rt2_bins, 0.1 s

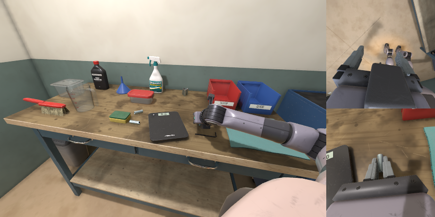R 484 -485 921, 63 -43 -65, -57 -82 -1, 18. L 484 369 1061, 0 0 -100, 0 -100 0, 94. Camera 135 -48 1290, 74 -46 -49, -53 -85 0

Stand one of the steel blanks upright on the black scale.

0 128 128 128 127 128 128 255 128 128 128 128 128 128 0
